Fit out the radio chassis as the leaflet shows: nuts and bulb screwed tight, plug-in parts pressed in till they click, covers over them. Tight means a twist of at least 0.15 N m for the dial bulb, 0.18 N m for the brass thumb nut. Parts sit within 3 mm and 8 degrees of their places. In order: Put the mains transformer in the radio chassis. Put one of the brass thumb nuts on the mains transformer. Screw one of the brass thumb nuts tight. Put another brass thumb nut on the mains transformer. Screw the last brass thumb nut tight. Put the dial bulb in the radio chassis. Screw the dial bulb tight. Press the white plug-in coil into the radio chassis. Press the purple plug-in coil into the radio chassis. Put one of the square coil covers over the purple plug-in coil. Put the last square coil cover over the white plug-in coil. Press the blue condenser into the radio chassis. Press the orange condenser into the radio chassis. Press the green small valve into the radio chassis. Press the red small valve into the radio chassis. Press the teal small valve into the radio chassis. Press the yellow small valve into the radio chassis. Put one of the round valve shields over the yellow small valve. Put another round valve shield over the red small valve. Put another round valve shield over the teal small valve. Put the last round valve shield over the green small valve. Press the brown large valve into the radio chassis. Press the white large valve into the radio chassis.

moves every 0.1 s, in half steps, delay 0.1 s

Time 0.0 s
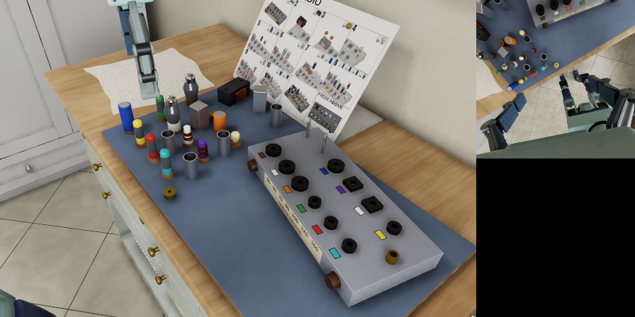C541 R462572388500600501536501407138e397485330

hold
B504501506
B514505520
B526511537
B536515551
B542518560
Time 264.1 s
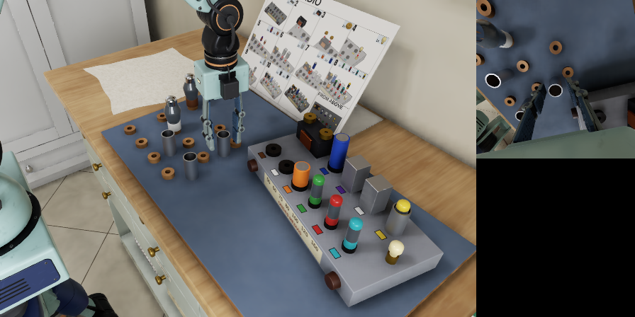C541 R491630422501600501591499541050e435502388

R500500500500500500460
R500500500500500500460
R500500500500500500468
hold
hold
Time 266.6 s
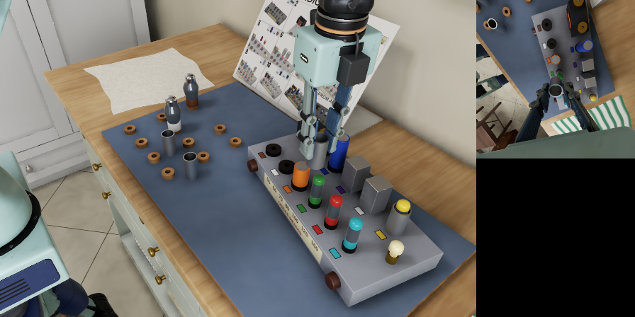C541 R535591367500600501591499541029e450499366

R534510454
R519520473
R509522488
R502516498
hold
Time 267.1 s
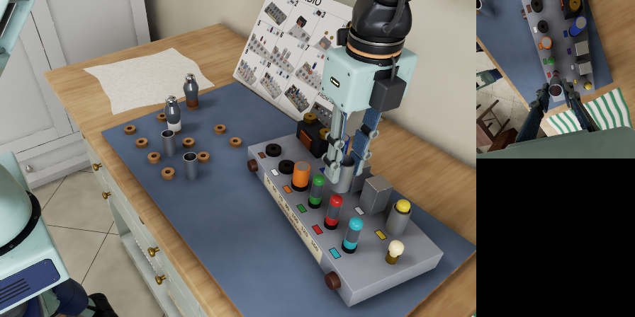C541 R540596360501600500591499541029e455502365

hold
hold
R500510500
R502524500
R502540500
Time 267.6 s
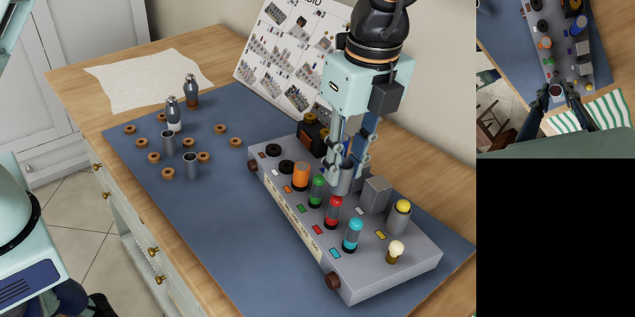C541 R541599360501600500591499541029e456503365

R500550500
R498556498
R500552498
R500544500
R500534500
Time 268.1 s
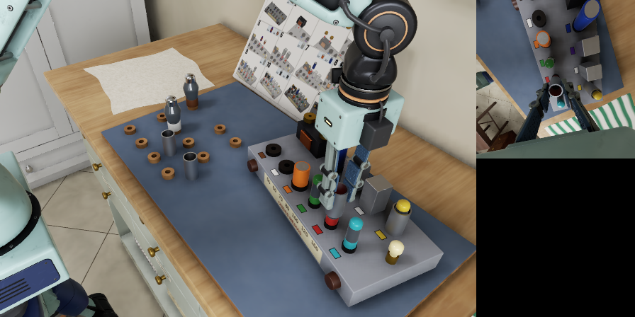C541 R541613360501600500591499541029e460506366

R500520500
R500510500
hold
hold
hold
R500502500e500504508
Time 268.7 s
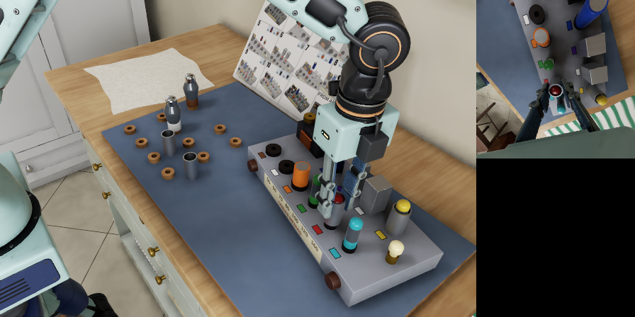C541 R541615360501600500591499541029e461507366

R500504500
R500506500
R500506500
R500508500
R500508500
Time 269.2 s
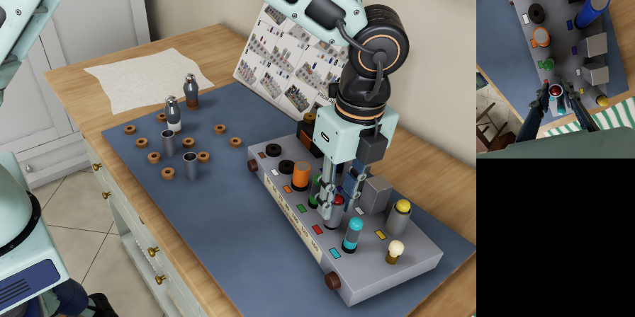C541 R541617360501600500591499541029e462508367

R500510500
R500512500
R500510500
hold
hold
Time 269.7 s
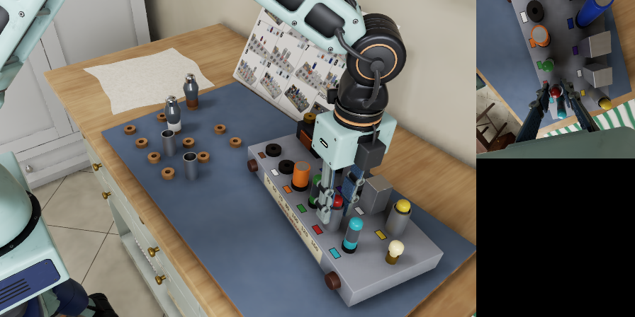C541 R541619360501600500591499541029e462509367

R500502500500500500517
hold
hold
hold
hold
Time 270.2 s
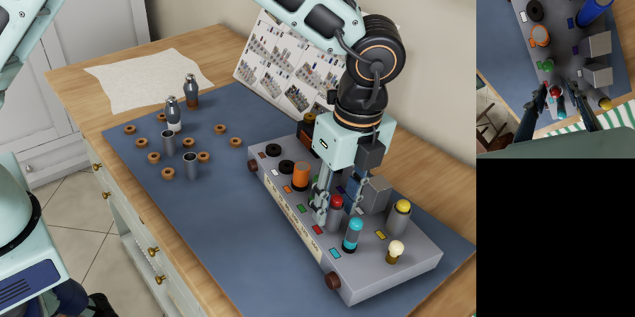C541 R541619360501600500591499541046e462509367

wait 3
R500482500
R498462502
R494440504
R488426507500500500504
R473436519
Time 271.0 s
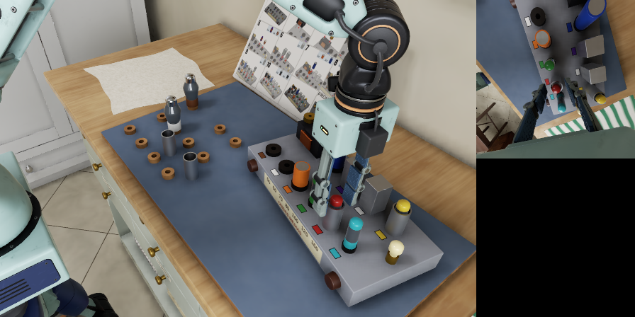C541 R539607360501600501591499541046e457504366

R456458530
R438486541
R425506548e443470511
R417516554
R415520558
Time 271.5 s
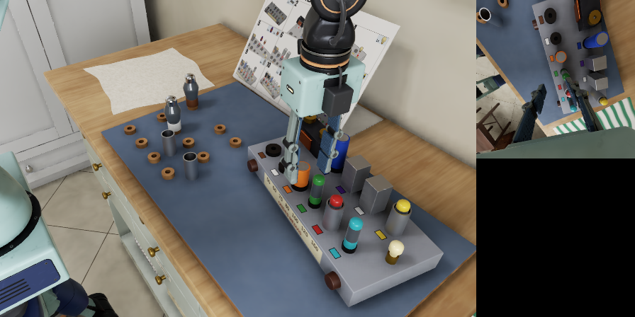C541 R524603371502600501591498541050e442495367

R413522555
R411522557
R415520556500500502500
R415522556
R413522555
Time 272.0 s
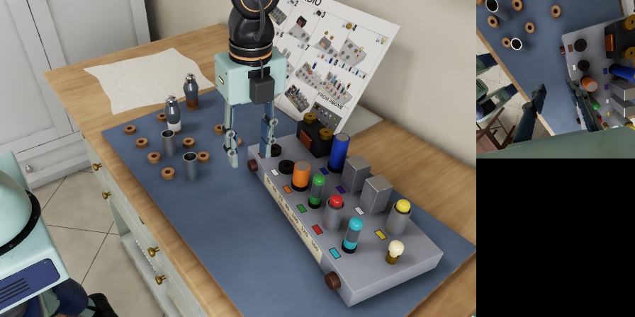C541 R500609386501600501591499541050e428490365

R413520555
R415520556
R421524552
R442530539
R465532522
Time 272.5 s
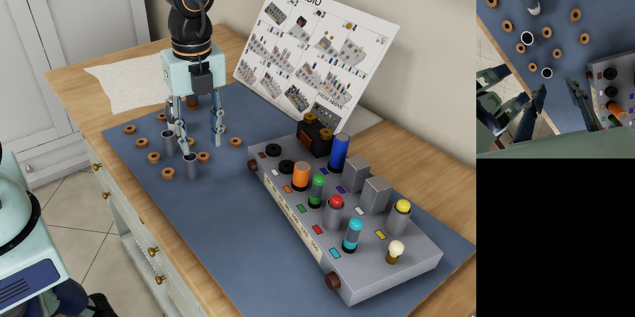C541 R477615401501600500591499541050e421488365

R483522509
hold
hold
hold
hold
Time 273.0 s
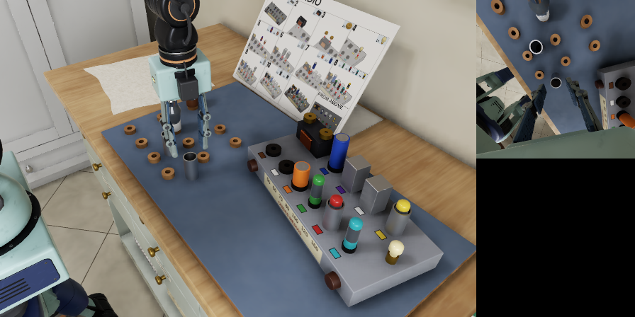C541 R474619403500600501591499541050e421489366

hold
R500512500
R500526500
R502542502e512514535
R500550500
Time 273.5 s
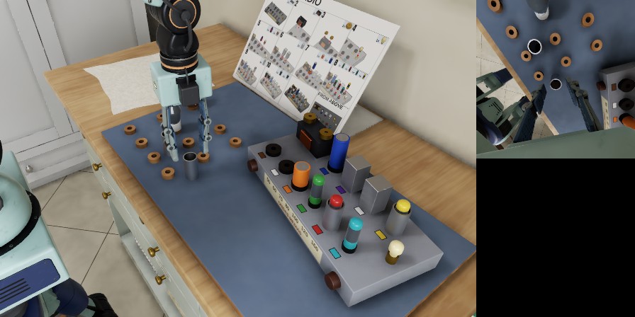C541 R475626403500600501591499541050e423490370

R500542500
R500526500
R500512500
hold
hold
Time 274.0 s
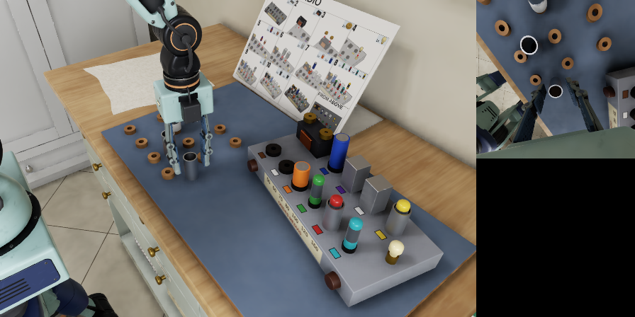C541 R475631403500600501591499541050e426493375

R500498500500500500460
R500498500500500500460
R500500500500500500460
R500500500500500500460
hold
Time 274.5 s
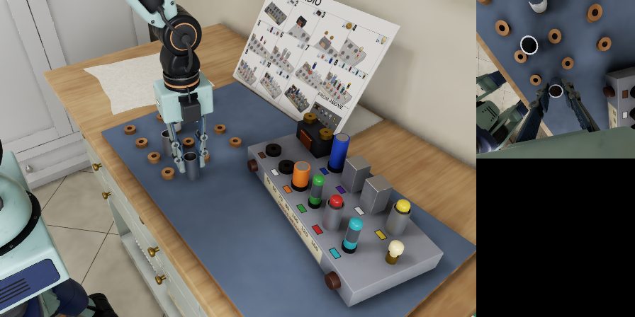C541 R475631403500600501591499541029e426493375

hold
hold
hold
R500484500
R502464498
R510440493
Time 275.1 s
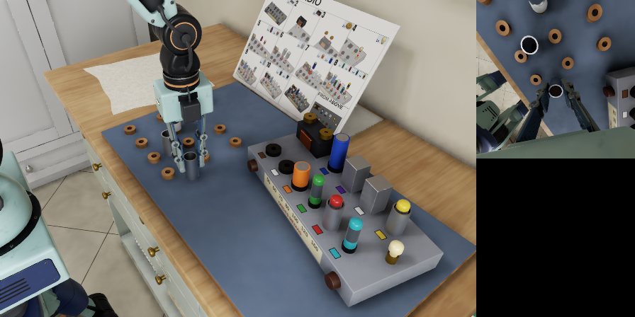C541 R475627403501600501591499541029e424491372

R521428485
R533432474
R546442464
R561456453
R571468446
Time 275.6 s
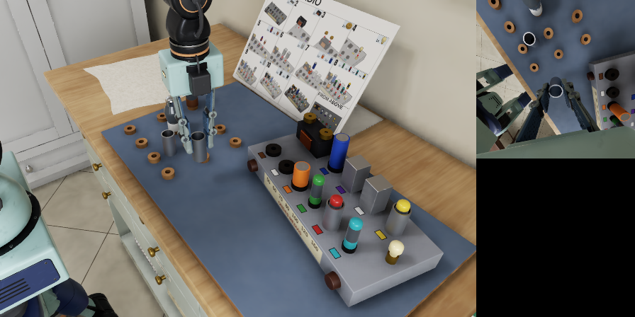C541 R483611396500600501591499541029e422488362

R577474442
R579476440
R581476438
R581478436e539514514
R581478438
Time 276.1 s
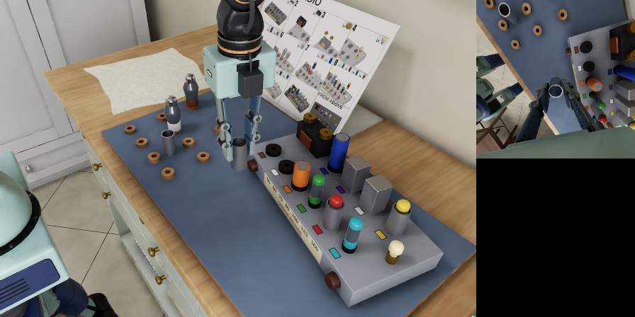C541 R505604380500600501591500541029e432491364

R579478440
R581476438
R581476436
R581476436
R581478438
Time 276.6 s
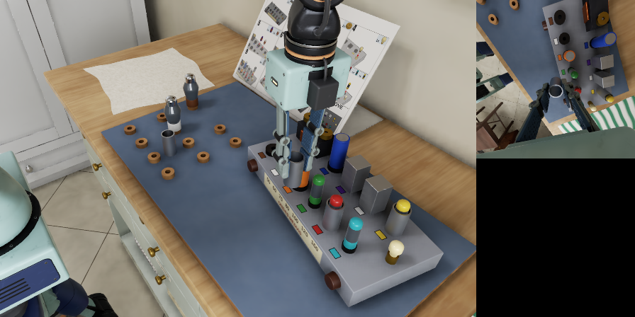C541 R527597362500600501591500541029e447497364

R579480442
R573484444e558536493
R554500459
R529516478
R513514491
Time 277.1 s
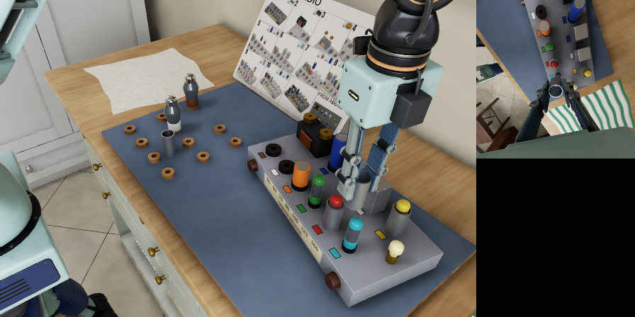C541 R545595348500600501591500541029e461505362

hold
hold
hold
R500510500
R500524500
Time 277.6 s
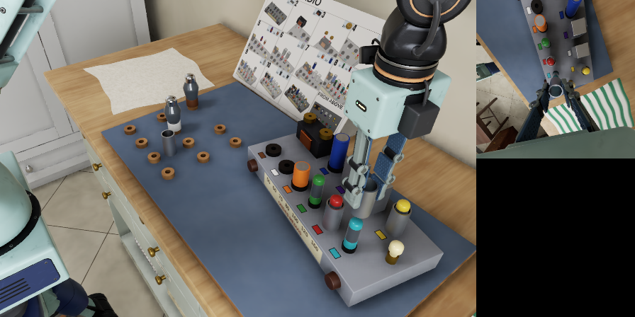C541 R546596348501600500591499541029e461506362

R500540500
R500550500
R500556500
R500556500
R500544500
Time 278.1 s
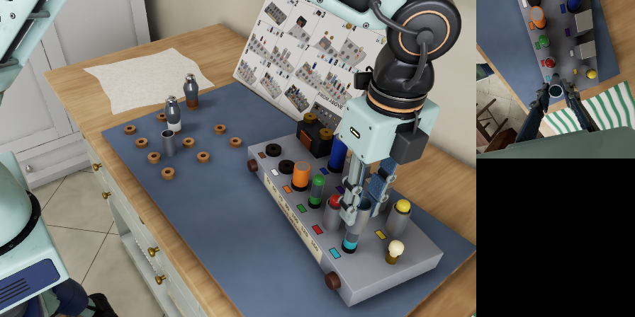C541 R546610348501600500591499541029e465509362

R498534500
R500520500
R500508500
hold
R500500500
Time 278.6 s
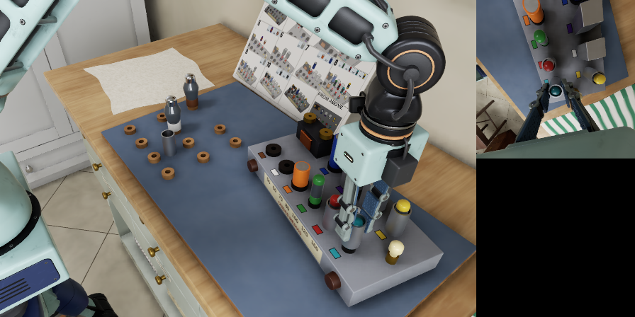C541 R546615348501600500591499541029e466510363

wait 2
R500502498498500500500
R500504498496500500500
R500506500
R500506502
R500506500
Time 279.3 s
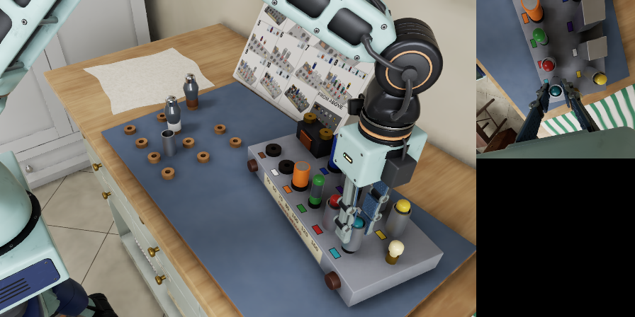C541 R546616348501600499591500541029e466511364

R498508500
R498514500502500500500
R500520500
R498520502502500502500
hold
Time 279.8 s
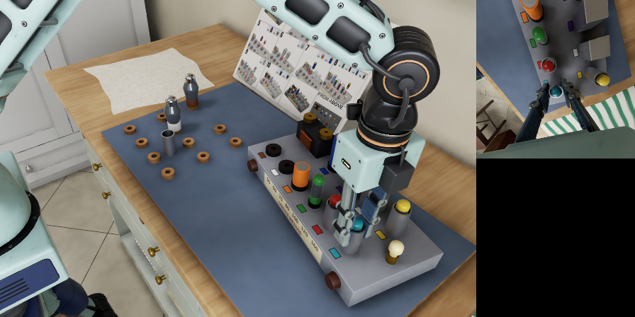C541 R546619348501600500591500541029e467511363

hold
R500500500500500500517
hold
hold
hold
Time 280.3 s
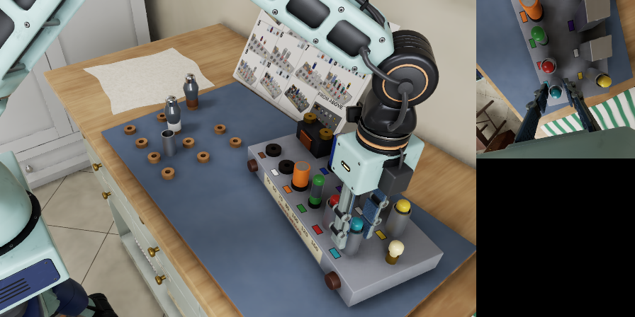C541 R546619348501600500591499541046e467511363

hold
hold
R500482500
R500462500e488490503
R496438504e478482503
R487426511500500500504e470474500
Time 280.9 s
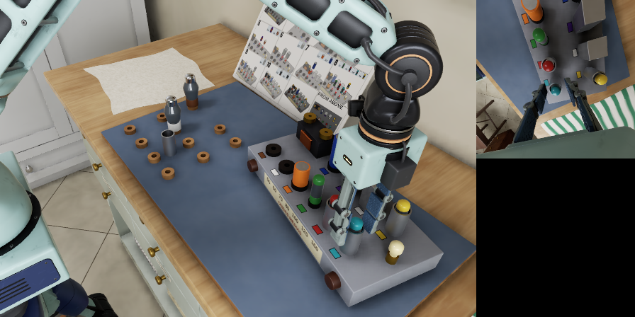C541 R546613348501600500591499541046e465509363

R475434523
R460454534
R443480549
R431498560
R422510566
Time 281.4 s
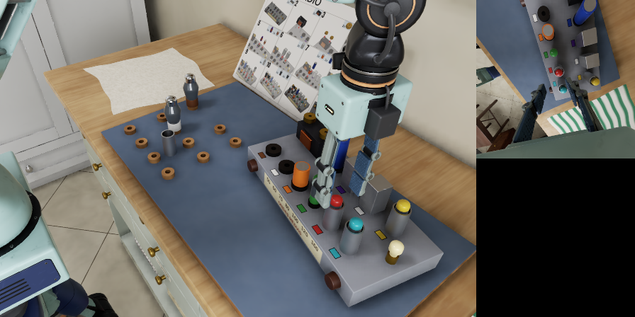C541 R535601357502600500591499541050e451499365

R420514570
R420516570
R422516568e449480509
R420516570e450482507
R420514568e454484502
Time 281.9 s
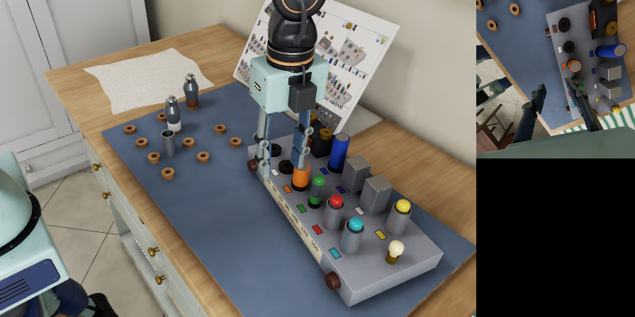C541 R514605376502600500591499541050e435492367

R422514566
R422514568502500502500
R422514568
R420516568
R420516568
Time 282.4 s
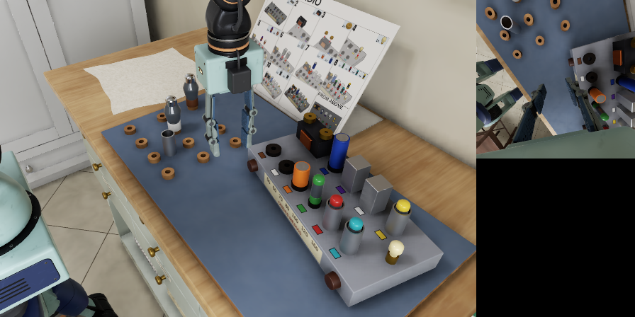C541 R490609397501600500591499541050e424489366

R422514568
R422514568
R422516568
R422516568
R427518564
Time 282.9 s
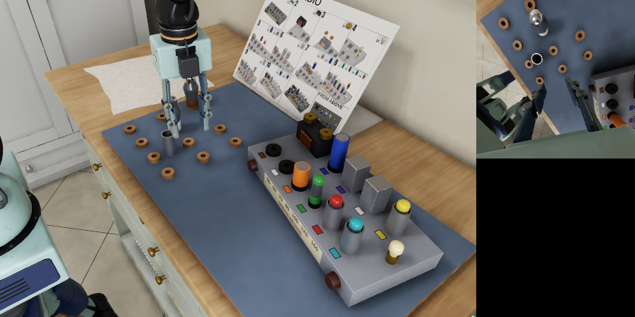C541 R468614416501600500591499541050e418489368

R446526545e485508527
R467530526
R487520511
hold
hold
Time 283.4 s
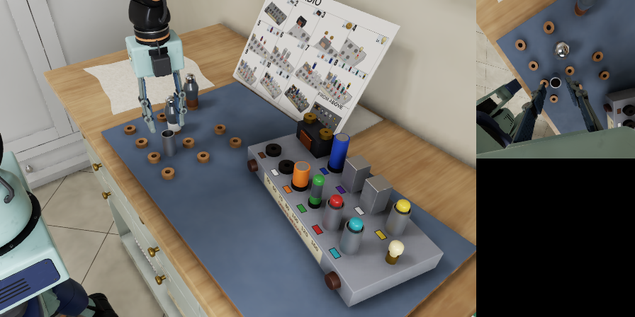C541 R460619423500600501591499541050e416490374

hold
R500510500
R500524500
R500542500
R500552500
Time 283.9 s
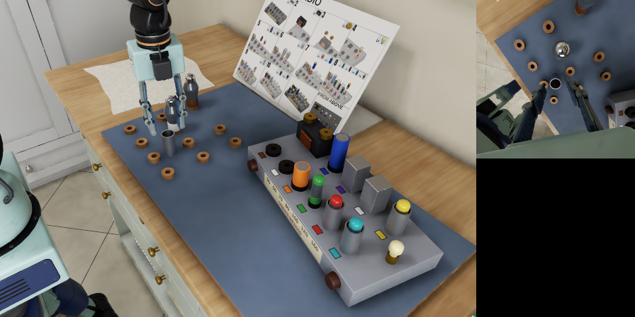C541 R460624423500600501591499541050e417492377

R500542500
R500524500
R500510500
hold
hold
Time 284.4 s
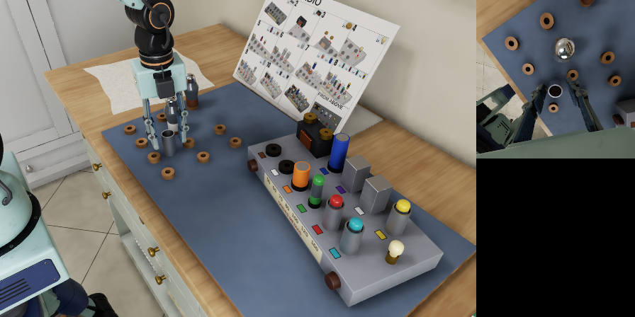C541 R460631423500600501591499541050e419494382

R500500500500500500460
R500500500500500500460
R500500500500500500460
R500500500500500500463
hold
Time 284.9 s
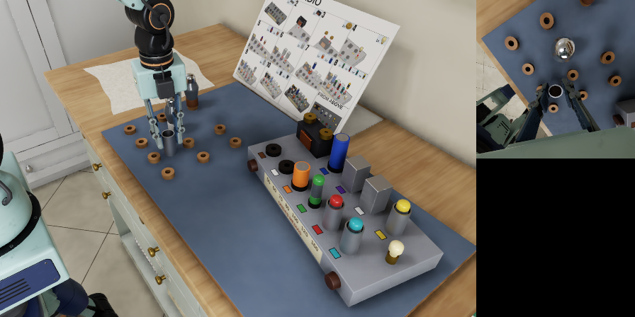C541 R460631423500600501591499541029e419494382

hold
hold
hold
R502478498
R506454494
R521438485
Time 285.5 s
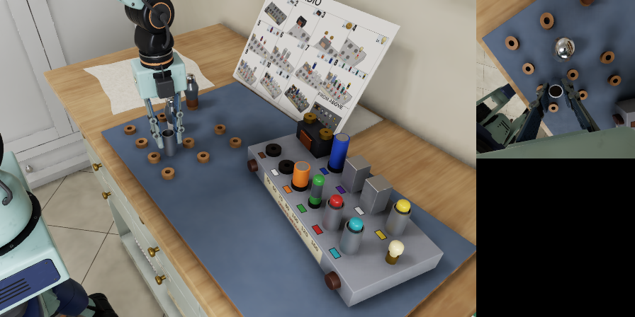C541 R461626422500600501591499541029e418492378

R539436474
R562446459
R579460448
R585468442
R585470444
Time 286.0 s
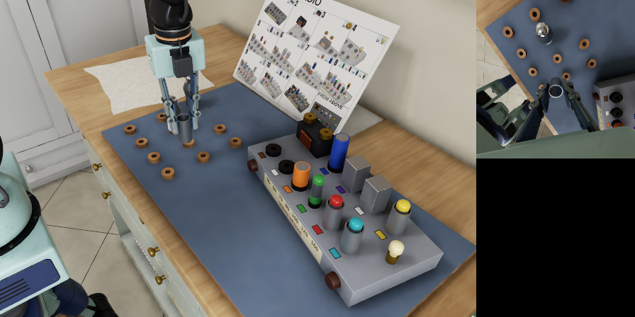C541 R476613412500600501591500541029e421489369

R587468443
R589470441e526506503
R589470441e528508507
R587470443
R589468441
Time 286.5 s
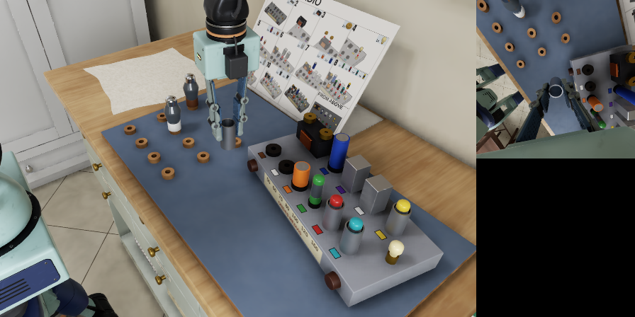C541 R500604396500600501591500541029e429491369

R587470441
R589470441
R587470443
R587470443
R583474446
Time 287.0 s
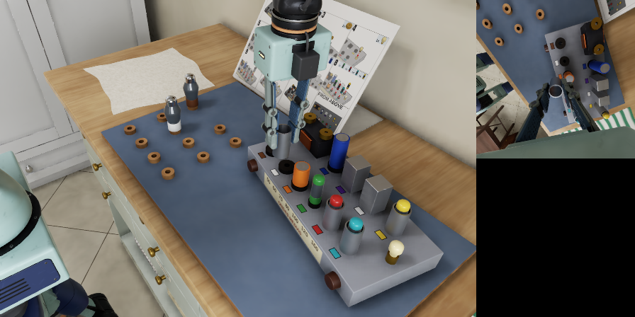C541 R524596380500600501591500541029e444497369

R558496461e542524504
R531514478
R515512491
R504504498
hold
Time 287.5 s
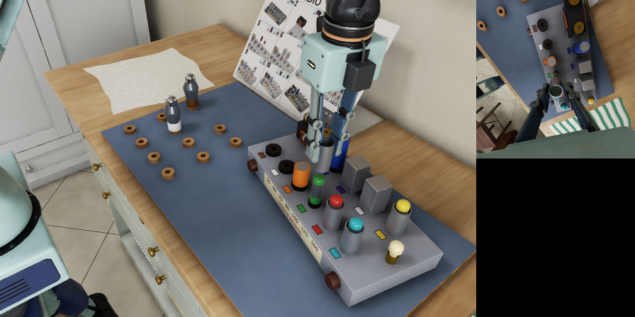C541 R535596372501600501591499541029e451501369

hold
hold
R500510500
R498524500
R500540500
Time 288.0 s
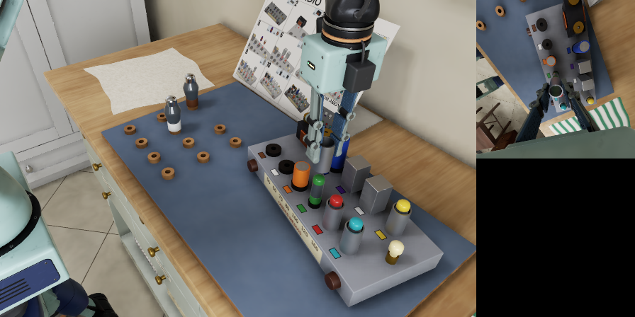C541 R535597372501600500591499541029e451501369

R500550500
R500556500
R500554500
R500546498
R500534498
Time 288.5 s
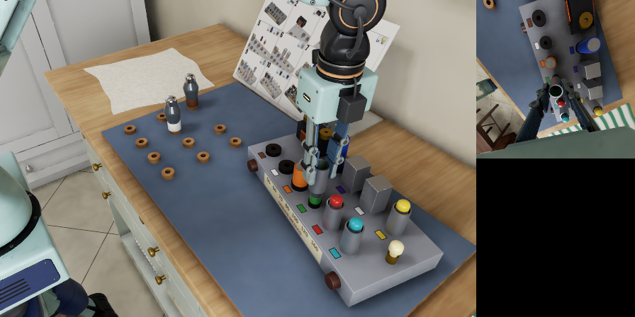C541 R535612372500600500591500541029e455505371

R500520500
R500510502
hold
hold
hold
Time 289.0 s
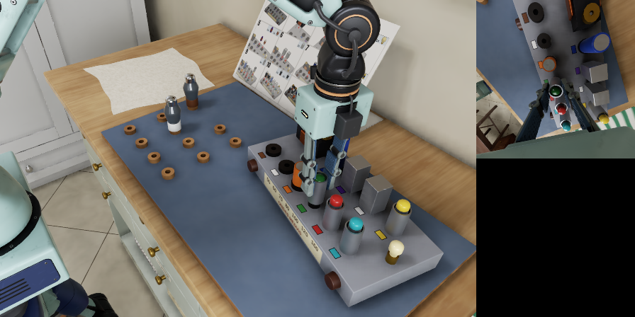C541 R535615372501600500591499541029e456506372

R500504500
R500508500
R498510500
R498508500
R500510500
R500514500
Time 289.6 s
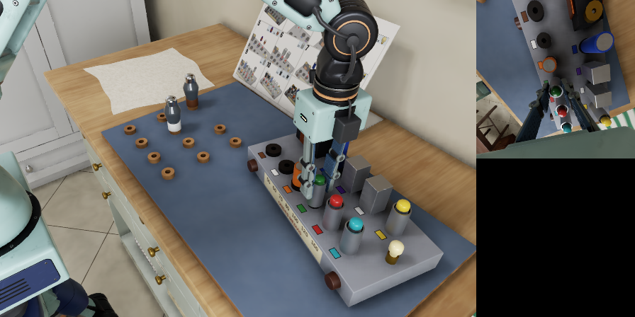C541 R535618372501600500591499541029e457506372

hold
R500502500
hold
hold
R500502500500500500517
hold
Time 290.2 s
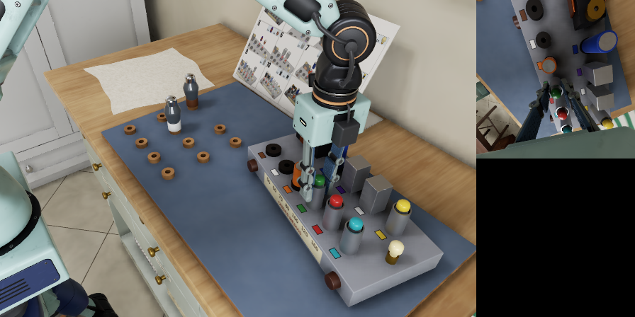C541 R535619372501600500591499541029e457507372

hold
hold
hold
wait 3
R500476500e490494505
R498452504500500500515
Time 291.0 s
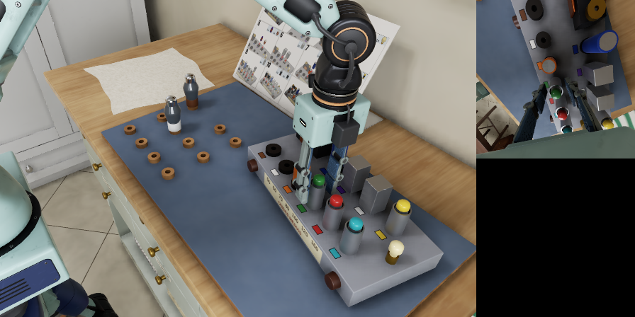C541 R535617372501600500591499541046e457506372

R485444523
R470454544
R454470570
R444488583
R437498589
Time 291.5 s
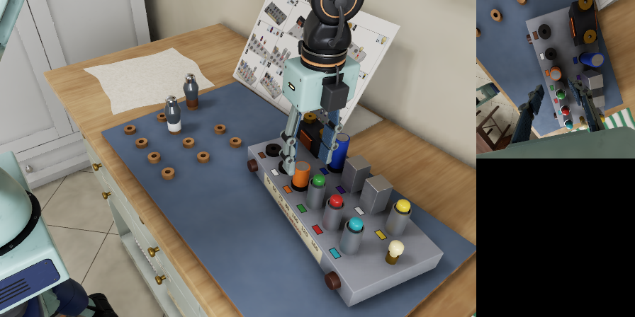C541 R527607384501600501591499541061e446500374

R437496589
R439496589e459492524
R439496589
R439496587
R439496589
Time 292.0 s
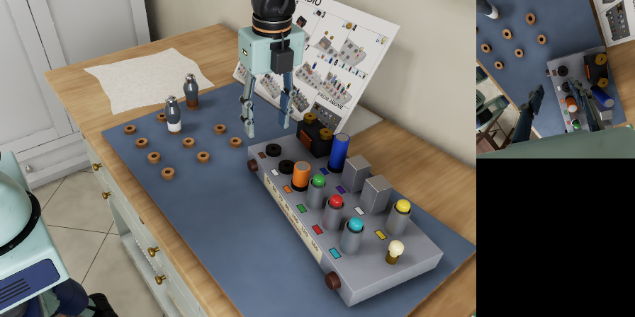C541 R508606411501600500591499541061e435498380

R439496589
R439498587
R439498589e470508528
R437496591e470510532
R439496589
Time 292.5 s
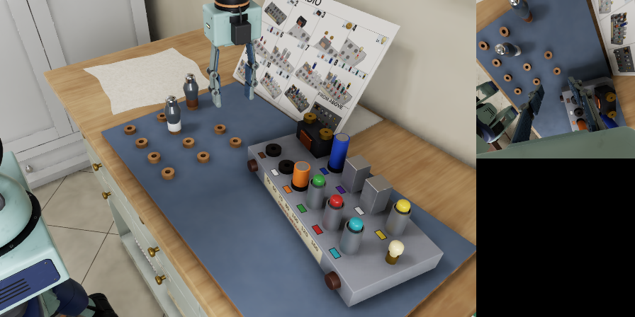C541 R493605433501600501591499541061e427499387

R439496587
R439496587
R437498589
R439498589
R444500583e478526539
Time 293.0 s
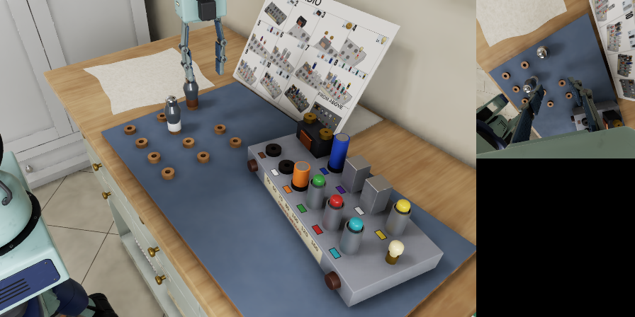C541 R476604457500600500591499541061e422504396

R459512562
R474524537
R489518515
hold
hold
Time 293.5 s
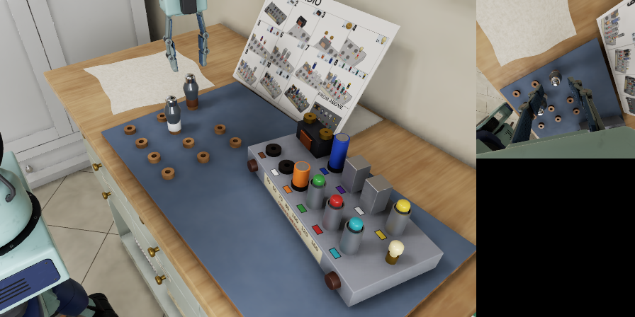C541 R468607469500600501591500541061e419508402

hold
hold
hold
R500512500
R500526500
